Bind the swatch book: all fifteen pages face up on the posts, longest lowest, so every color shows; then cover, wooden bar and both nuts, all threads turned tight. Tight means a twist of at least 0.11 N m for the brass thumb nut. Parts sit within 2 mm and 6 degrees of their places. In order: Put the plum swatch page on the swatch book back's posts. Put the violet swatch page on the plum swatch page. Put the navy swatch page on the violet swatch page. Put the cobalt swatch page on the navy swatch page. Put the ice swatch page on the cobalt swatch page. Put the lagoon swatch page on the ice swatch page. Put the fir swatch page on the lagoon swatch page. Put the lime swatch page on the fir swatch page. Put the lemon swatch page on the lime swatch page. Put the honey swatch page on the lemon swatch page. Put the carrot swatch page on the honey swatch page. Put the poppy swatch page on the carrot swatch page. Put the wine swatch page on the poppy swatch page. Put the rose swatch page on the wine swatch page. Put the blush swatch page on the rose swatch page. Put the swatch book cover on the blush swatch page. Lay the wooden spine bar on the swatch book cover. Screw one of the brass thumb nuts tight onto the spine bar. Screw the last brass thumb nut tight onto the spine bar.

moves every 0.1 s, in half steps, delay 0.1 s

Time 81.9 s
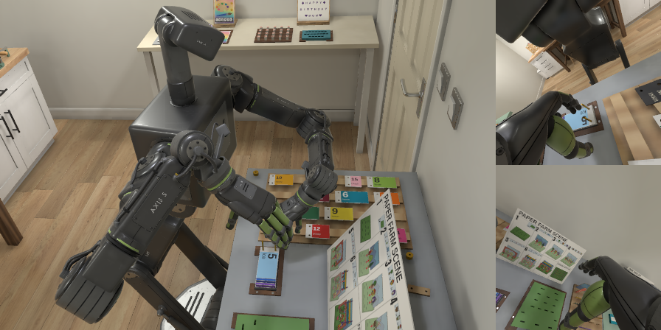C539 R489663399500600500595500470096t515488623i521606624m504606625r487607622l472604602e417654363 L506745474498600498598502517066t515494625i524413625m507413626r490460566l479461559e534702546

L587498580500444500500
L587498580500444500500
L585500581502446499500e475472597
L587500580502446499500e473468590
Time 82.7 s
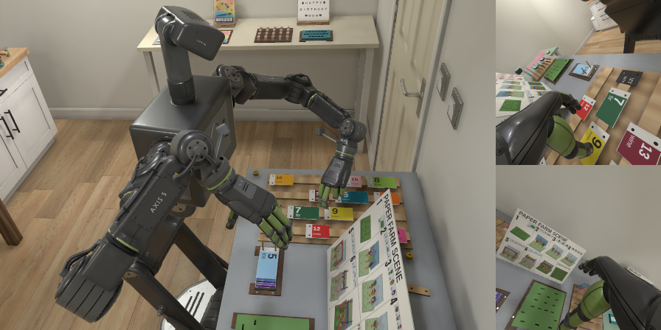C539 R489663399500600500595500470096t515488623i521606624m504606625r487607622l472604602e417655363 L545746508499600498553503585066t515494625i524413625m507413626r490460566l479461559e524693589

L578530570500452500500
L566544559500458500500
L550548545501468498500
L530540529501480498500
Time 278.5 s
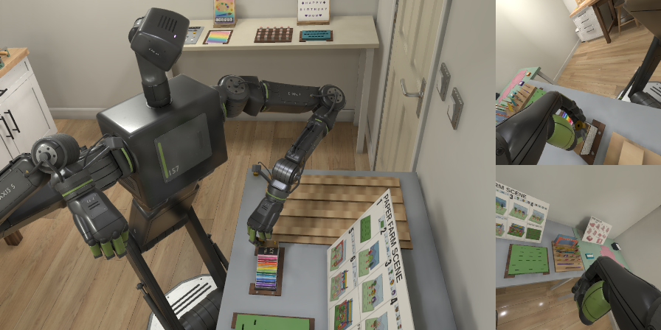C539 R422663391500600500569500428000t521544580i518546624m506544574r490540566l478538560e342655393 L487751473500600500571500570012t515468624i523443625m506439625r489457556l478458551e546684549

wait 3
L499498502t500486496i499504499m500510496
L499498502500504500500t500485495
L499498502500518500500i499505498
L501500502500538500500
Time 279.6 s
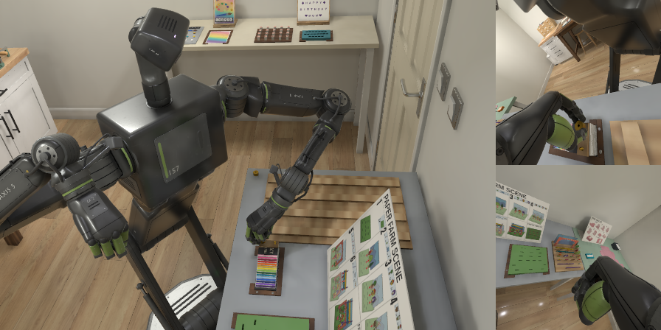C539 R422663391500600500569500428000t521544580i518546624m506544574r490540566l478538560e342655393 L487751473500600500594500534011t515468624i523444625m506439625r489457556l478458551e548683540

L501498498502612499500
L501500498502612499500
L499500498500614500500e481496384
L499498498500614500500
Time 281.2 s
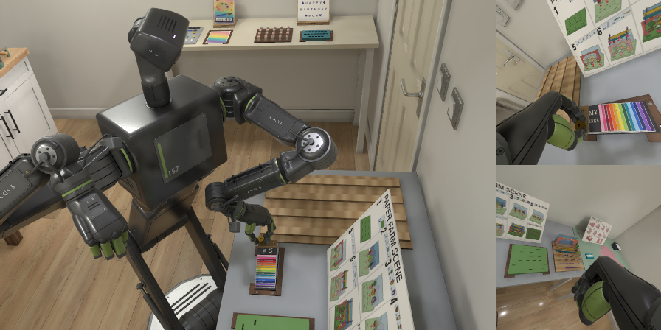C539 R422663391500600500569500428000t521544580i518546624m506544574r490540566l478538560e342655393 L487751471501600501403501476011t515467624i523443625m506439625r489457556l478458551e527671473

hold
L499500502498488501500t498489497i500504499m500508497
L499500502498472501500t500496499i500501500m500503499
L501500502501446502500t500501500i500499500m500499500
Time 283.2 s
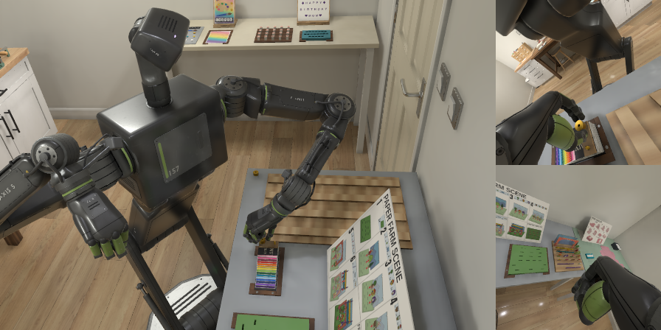C539 R422663391500600500569500428000t521544580i518546624m506544574r490540566l478538560e342655393 L487751473500600500600500509019t515470624i523439625m506435625r489457556l478458551e549680529

L497498503498414501500i501497500r500502504l501502503
L497496503498436501500r500501503l500501502e493496546
L498498501498460501500i500498500r501503504l501502503
L500498500500482500500r500502503l501502503
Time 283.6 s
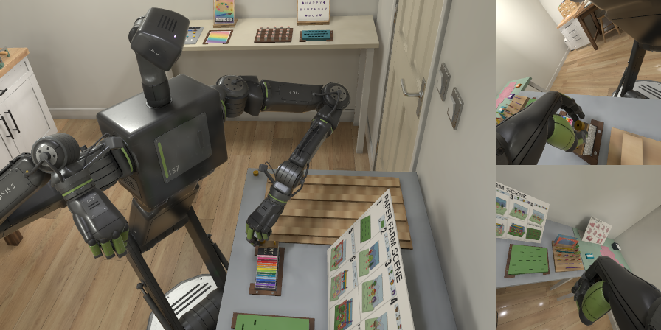C539 R422663391500600500569500428000t521544580i518546624m506544574r490540566l478538560e342655393 L487751473500600500580500561021t515471624i524436625m506434625r490458559l478459554e548680544

hold
L498498501500500500500r500500502
Lr500499501l500499501
Lr500499501
Lt500496500i500504500m500505500r500499503l500500503
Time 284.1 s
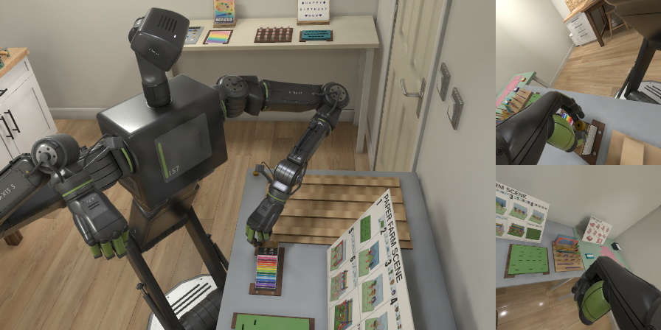C539 R422663391500600500569500428000t521544580i518546624m506544574r490540566l478538560e342655393 L487751473500600500576500564021t515471624i524435625m506435625r490460563l479461557e548680545

Lr500500503
Li500504500m500505500
Lt500501500i500504500m500499499
Li500504500m500499499
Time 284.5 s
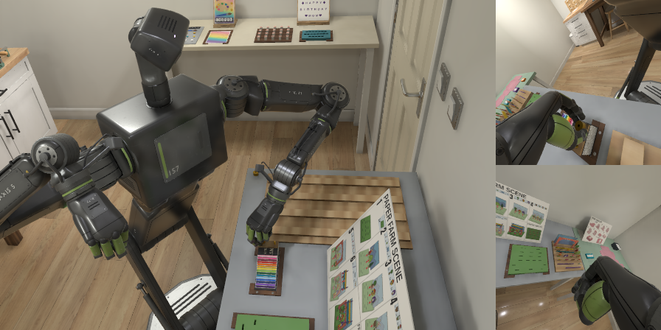C539 R422663391500600500569500428000t521544580i518546624m506544574r490540566l478538560e342655393 L487751473500600500577500564016t515469624i524439625m506437626r490460566l478461559e548680545

L501500504i500504500
Li500504500
Lt500499500i499500500
Lt501493498i499502499m500503499r500500499l500499499
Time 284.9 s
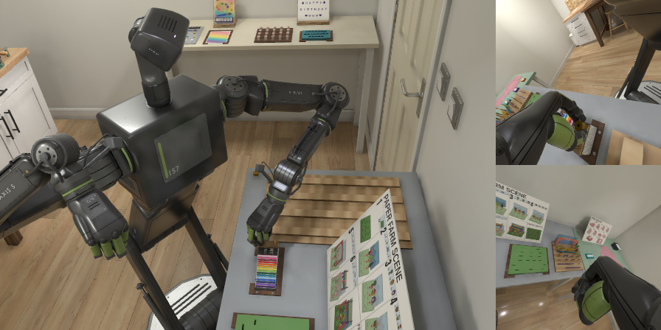C539 R422663391500600500569500428000t521544580i518546624m506544574r490540566l478538560e342655393 L487751473500600500577500564015t515469624i523443625m506436625r490460566l478461559e548680546

Lt501487497i499505498m500506498r500500497l501500497
L501498502500502500500t501492498i500504499m500504499l501499497
L500498500500518500500t500492497i499504498m500505498r500500497
L500498500500538500500t500492498m500506498r500500497l501499498
L502500501500562500500t500490498i499504499m500507498l500500498
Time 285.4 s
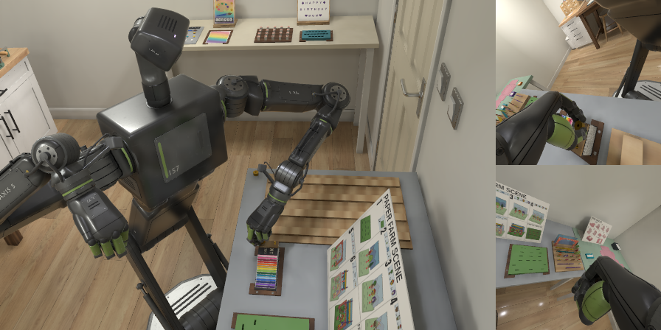C539 R422663391500600500569500428000t521544580i518546624m506544574r490540566l478538560e342655393 L487751473500600500580500560011t516467624i523445625m506437625r490460563l479460556e548680544

L502498501500580500500t500489497r500500497l500500498
L502498499502594499500t499488496i500505499m499507497l500500498
L501500498502604499500t499486495i499505498m499508497r500499497l500499498
L501498496500612500500t498486495l500499498
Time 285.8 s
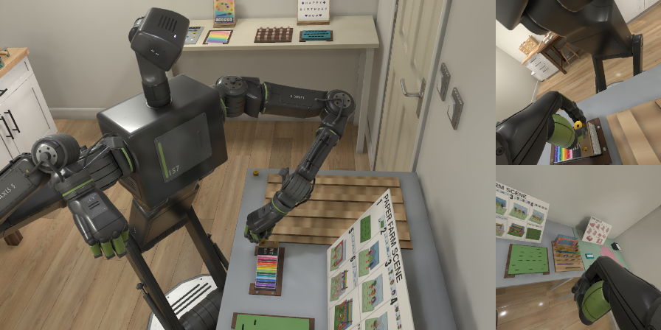C539 R422663391500600500569500428000t521544580i518546624m506544574r490540566l478538560e342655393 L487751473500600500600500499009t517466624i523446625m506438625r490460559l479460554e550679531

L501498496500614500500m500508497r500499498l500499498e483500384
L498498494500612500500t496487495r500499498
L498498494501612498500
L496498495501612498500e465492398
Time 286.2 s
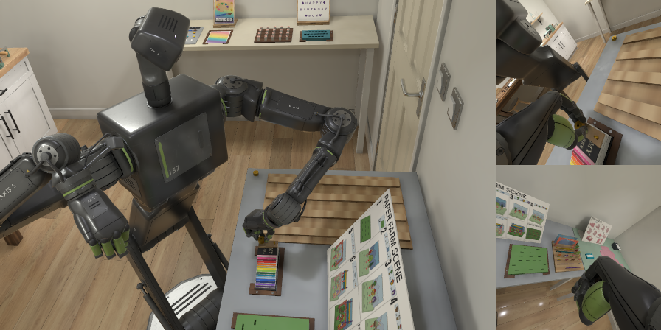C539 R422663391500600500569500428000t521544580i518546624m506544574r490540566l478538560e342655393 L488751472499600500566501425008t518465623i523445625m506438625r490458557l478459551e547680508

L496500495499614498500r499498499l500499499
L496500495499614498500
L495498497499614498500t496489496m500510496e456484424
L496500499499612498500
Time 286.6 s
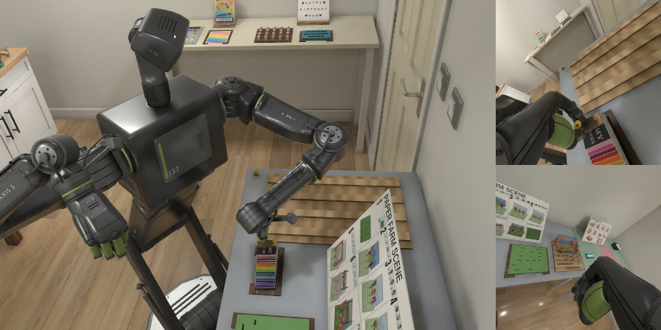C539 R422663390500600500569500428000t521544580i518546624m506544574r490540566l478538560e342655393 L488751471499600500486500401007t517464623i523447624m506437625r490457555l478458551e538678489

L496500501499612498500
L496500501499614498500t496488496i500501500
L497500503499614498500
L497500503499598498500
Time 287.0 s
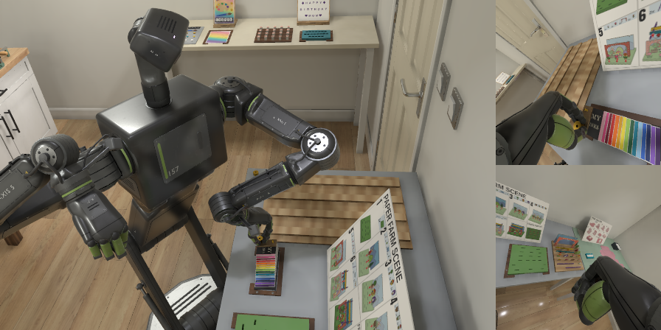C539 R422663390500600500569500428000t521544580i518546624m506544574r490540566l478538560e342655393 L487751471500600500417500444008t516465623i523448624m506437625r490457555l478458550e530674476

L495500504500570500500
L497500503500542500500
hold
L497500503498504501500
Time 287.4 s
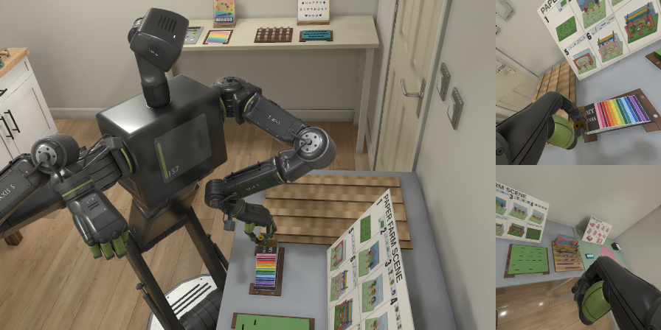C539 R422663391500600500569500428000t521544580i518546624m506544574r490540566l478538560e342655393 L487751471501600501401501486008t515465623i523447624m506437625r490457555l478458550e526669471

hold
hold
hold
L499500504500488500500t498494498m500506498
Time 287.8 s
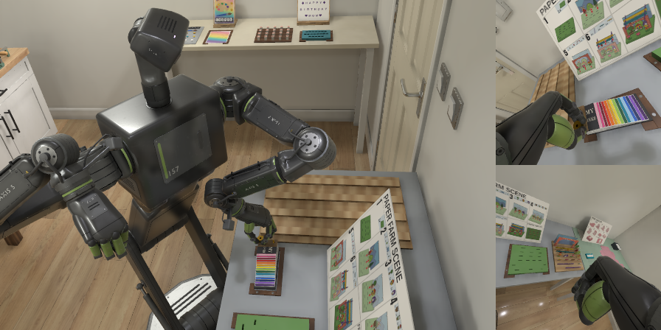C539 R422663390500600500569500428000t521544580i518546624m506544574r490540566l478538560e342655393 L487751471501600500401501487008t515464623i523447624m506437625r490457555l478458550e526669471

L501500504498472501500t500499500i500501500m500501500
L503500503499446502500t500502500i500498500m500498500
L503500503499422502500t500504500i500495500m500496500
L503500503498404501500
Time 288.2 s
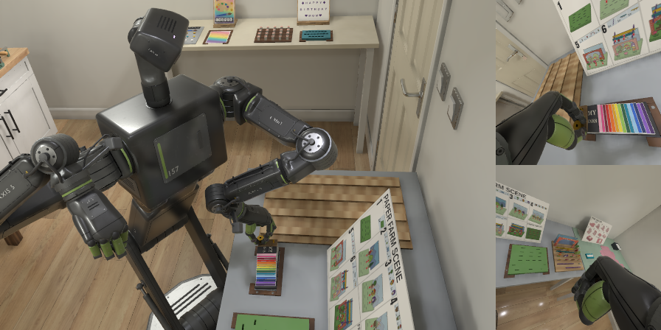C539 R422663390500600500569500428000t521544580i518546624m506544574r490540566l478538560e342655393 L487751471500600500409500459011t515466624i523447624m506434626r490457555l478458550e527671473

L504498505500396500500
L504498505501394502500i500498500m500502500e532518544
L504498505498394501500
L501500504498396501500
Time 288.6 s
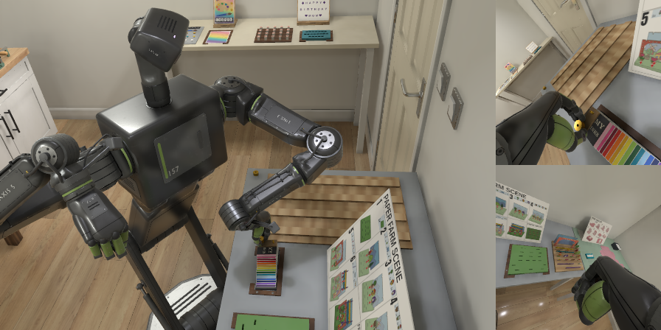C539 R422663391500600500569500428000t521544580i518546624m506544574r490540566l478538560e342655393 L487751471500600501465501406017t515469623i523442624m506433626r490457555l478458550e534677481

L502500506498394501500
L502498506498394501500i500501500e540506576
L502498506498396501500
L499498504498396501500
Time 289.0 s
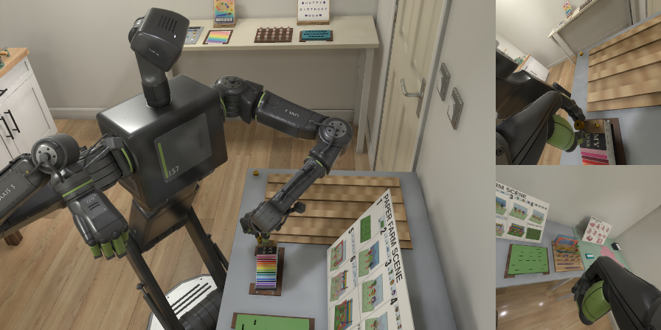C539 R422663391500600500569500428000t521544580i518546624m506544574r490540566l478538560e342655393 L488751472500600500543500410017t515469623i523442624m506433626r490457555l478458550e542680496

L499500504498396501500e530502598
L499500504498394501500
L497498505498394501500i499501500
L497498503498394501500m500502499e509496604
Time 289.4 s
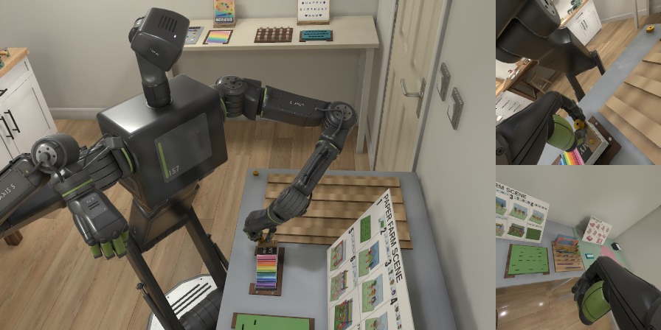C539 R422663391500600500569500428000t521544580i518546624m506544574r490540566l478538560e342655393 L488751473501600501591500459016t515469623i523442624m506433626r490457555l478458550e548680517

L498498501498396501500i499501500
L498498501498402501500
L496498501498410501500
L498498499498436501500i500501500
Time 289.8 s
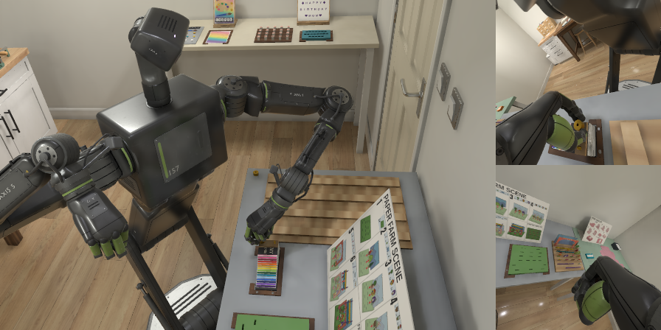C539 R422663391500600500569500428000t521544580i518546624m506544574r490540566l478538560e342655393 L487751473501600501591499542016t515469623i523442625m506435625r490457555l478458550e549680538

L498498499498460501500
L498498501498480501500m500499501
Li500501499m500499500
Lt501498500
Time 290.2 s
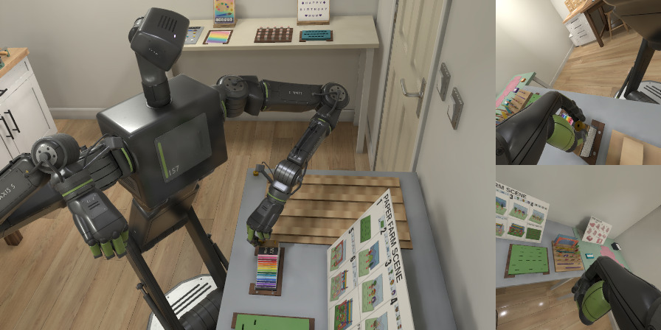C539 R422663391500600500569500428000t521544580i518546624m506544574r490540566l478538560e342655393 L487751473500600500577500564016t515470624i523443625m506435625r490457555l478458550e548681546

hold
Lt500502501i501497501m500505500r500503511l501503509
Li501496501
hold
Lt500496499i500501500m500501499r500500502
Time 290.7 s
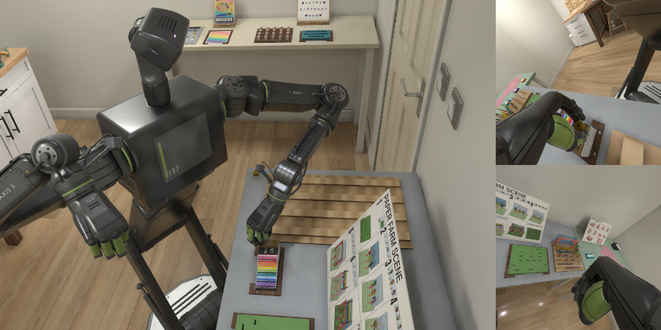C539 R422663391500600500569500428000t521544580i518546624m506544574r490540566l478538560e342655393 L487751473500600500577500564018t515471624i524440625m507437626r490460565l479461558e548681546

Lt501489497i499504499m500503498r500500498l500500499
Lt501483495i499507498m499506497r500500497l501500497
L501498502500502500500t501484495i499506498m499508497r500500497
L501498502500518500500i499505498r500500497l501499497
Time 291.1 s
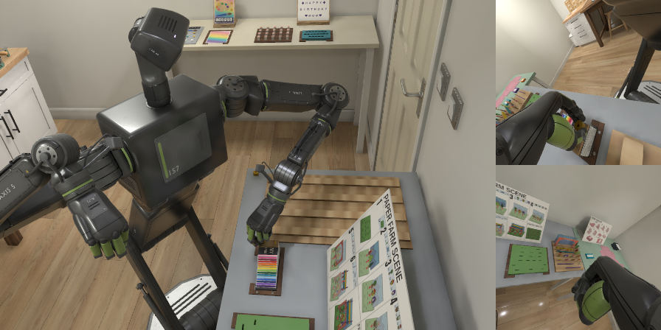C539 R422663391500600500569500428000t521544580i518546624m506544574r490540566l478538560e342655393 L487751473500600500577500564012t516467623i523443624m506437625r490460564l479461557e548681546

L500498500500538500500t500489497i499503499r500500497
L502500499502560499500t500492498i500502499m500507497l500500498
L502500499502580499500t499492498r500499497l500500498
L502498499500594500500t498490497i499504499l500500498e507494414
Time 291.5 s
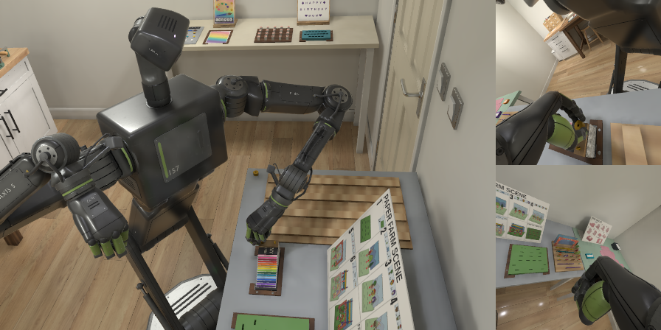C539 R422663391500600500569500428000t521544580i518546624m506544574r490540566l478538560e342655393 L487751473500600500594500534011t517467624i523443624m506438625r490460561l479460555e549679540

L502498499500604500500t498488496m500507497r500499497l500499498
L502500499502610499500t498486495i499505498m500508497r500499497l500499498
L501498498502614499500i499505498
L499498496502614499500t497487496r500499498l500499499e475498384
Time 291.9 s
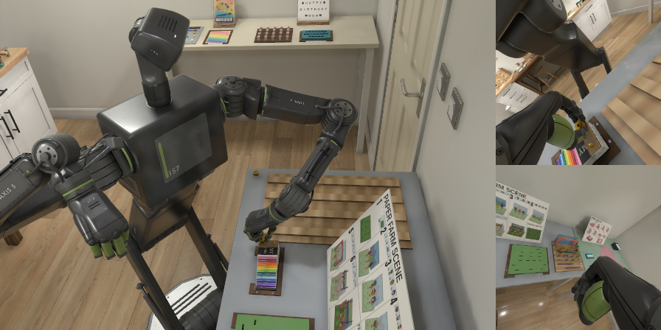C539 R422663391500600500569500428000t521544580i518546624m506544574r490540566l478538560e342655393 L488751473500600500595500468011t517466624i523443624m506438625r490459558l478459552e549680520

L499500496501614498500r500499499l500499499
L499500496499612498500
L499498496499614498500e459488408
L499500496499614498500
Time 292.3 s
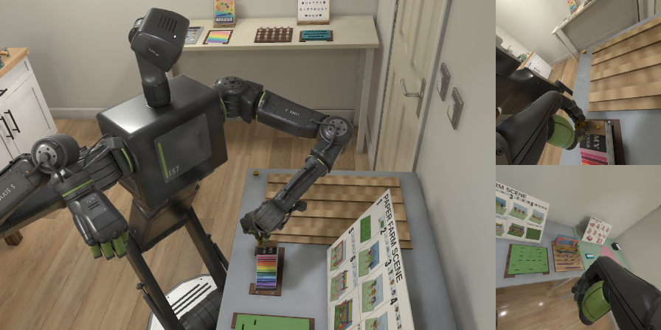C539 R422663391500600500569500428000t521544580i518546624m506544574r490540566l478538560e342655393 L488751472499600500528500404011t517466624i523443624m506438625r490458556l478458551e543679497

L497500497501612498500
L498500499499612498500e457482434
L498500499499614498500t497488495
L496500499499612498500
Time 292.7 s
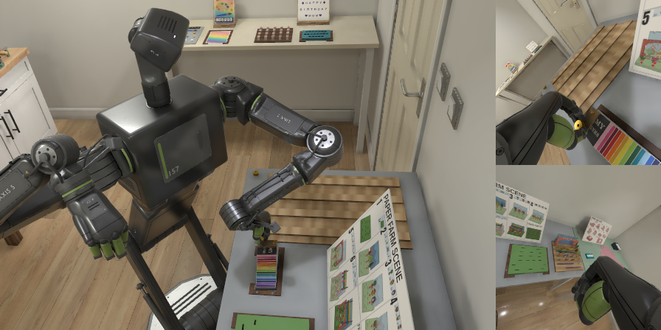C539 R422663390500600500569500428000t521544580i518546624m506544574r490540566l478538560e342655393 L487751471500600500447500415011t516466624i523443624m506438625r490458556l478458551e534676481

L494500502499612498500
L495498504500598500500
L497498503500572500500
L497498503498542501500
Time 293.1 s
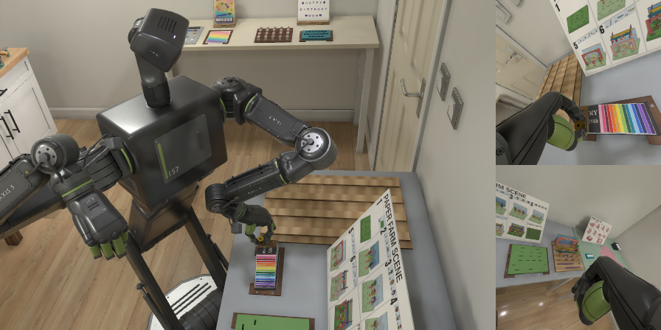C539 R422663390500600500569500428000t521544580i518546624m506544574r490540566l478538560e342655393 L487751471500600501405501469011t516467623i523444624m506438625r490458556l478458551e527671472

hold
hold
Lt497487496
hold
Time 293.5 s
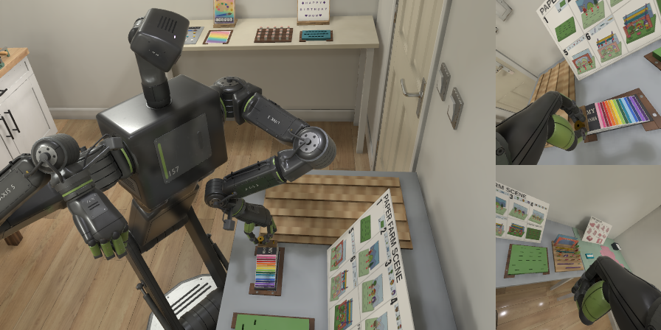C539 R422663391500600500569500428000t521544580i518546624m506544574r490540566l478538560e342655393 L487752471500600500401500486011t516467623i523444624m506438625r490458556l478458551e526669471

L499498502500494500500t498493498i500502499m500504498
L501500502500482500500t501500500i500499500m500501500
L501500504498460501500t501502500i500497500m500498500
L501498504499434502500m500498500
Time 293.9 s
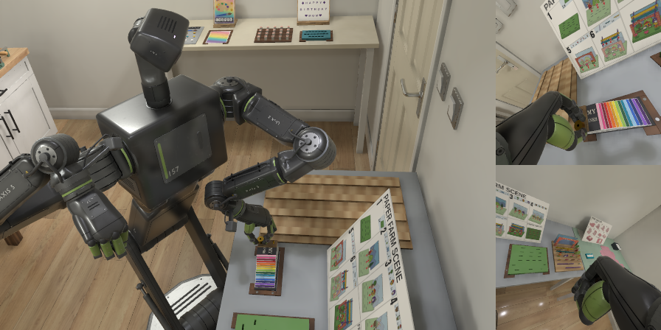C539 R422663390500600500569500428000t521544580i518546624m506544574r490540566l478538560e342655393 L487752471501600500403501477013t515468624i523443624m506437625r490458556l478458551e526669471

L503498503499412502500
L505500503500400500500
L505500503500394500500
L504498505498394501500
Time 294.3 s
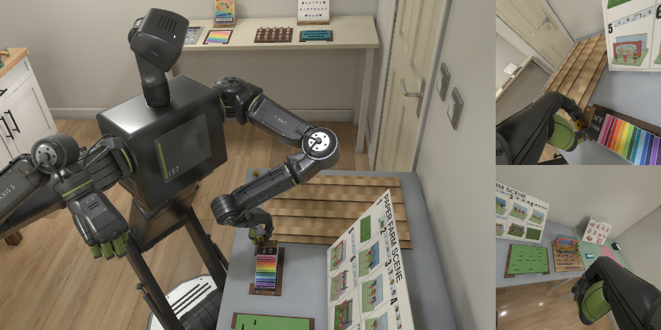C539 R422663391500600500569500428000t521544580i518546624m506544574r490540566l478538560e342655393 L487752471500600500439501421017t516469624i523440624m506434625r490458556l478458551e531674477

L502498506498394501500e538512555
L502498506499392502500
L502500506499394502500
L500500506498394501500
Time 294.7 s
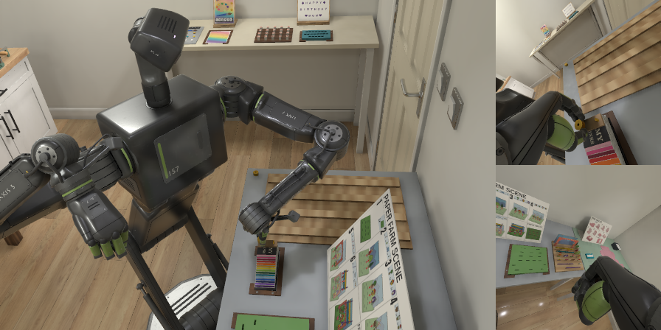C539 R422663391500600500569500428000t521544580i518546624m506544574r490540566l478538560e342655393 L488751472500600500515500401017t516469624i523440624m506434625r490458556l478458551e539678490

L499498504498394501500m500501500e535504586
L499498504498396501500
L500498506498396501500
L498498507498394501500i499502500e520500605
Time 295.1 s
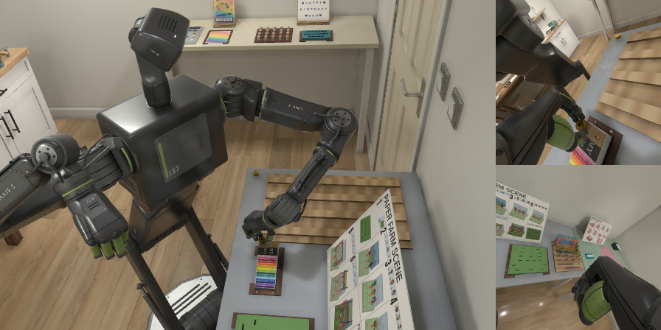C539 R422663391500600500569500428000t521544580i518546624m506544574r490540566l478538560e342655393 L488751472500600500582500442017t516470624i523440624m506435625r490458556l478458551e547680509

L497500505498394501500
L497500505498394501500t500499499i500501500
L497498503498398501500e499492592
L497498503498404501500
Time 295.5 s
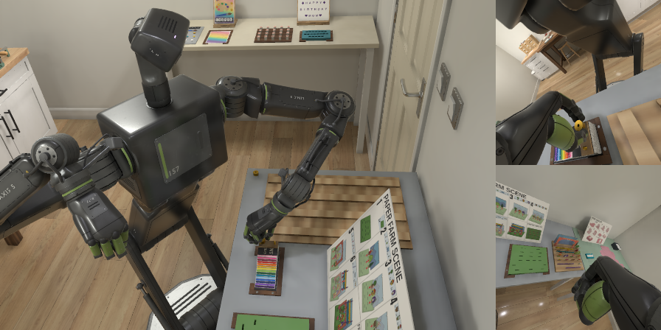C539 R422663391500600500569500428000t521544580i518546624m506544574r490540566l478538560e342655393 L487752473501600500598499519016t516469623i523441624m506435625r490458556l478458551e550680531

L496498501499422502500e487512567
L498496501499448502500
L500498500500472500500
L501500502500488500500i500499500
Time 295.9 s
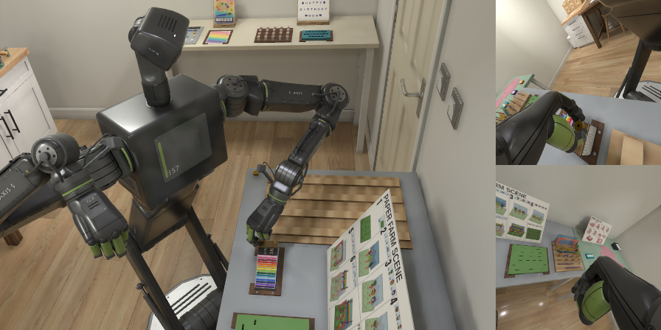C539 R422663391500600500569500428000t521544580i518546624m506544574r490540566l478538560e342655393 L487751473500600500577500564016t516469623i523441624m506435625r490458556l478458551e548681545

hold
hold
hold
Lt499499501i501501501m500505500r500502510l501503509
hold
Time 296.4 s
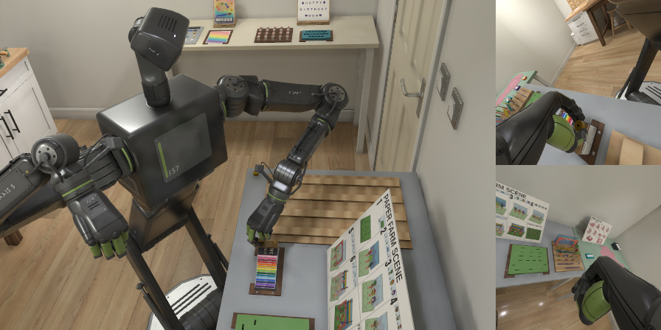C539 R422663391500600500569500428000t521544580i518546624m506544574r490540566l478538560e342655393 L487751473500600500575500566016t516469623i523440624m506435625r490458556l478458551e547681547

Li501502501m500499500
Lt500502501i500504501
Li500505500
Li500506500
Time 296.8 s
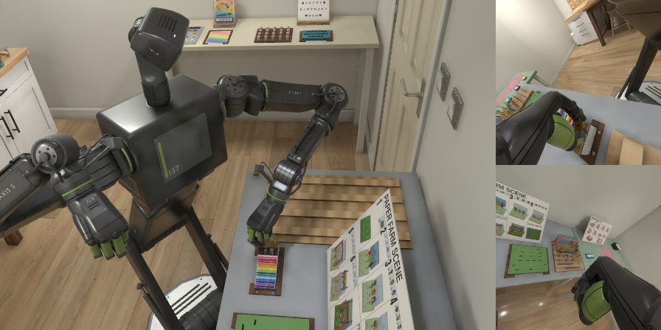C539 R422663391500600500569500428000t521544580i518546624m506544574r490540566l478538560e342655393 L487751473500600500575500566016t515470624i524443626m506435625r490460566l479461560e547681547

Lt500496499i499503499m500502499
Lt501489497i498505498m500505498r500500498l500499498
Lt501483495i498507496m500508497r500500497l501500497
L500498500t501488497i499506498m500505499l501500497
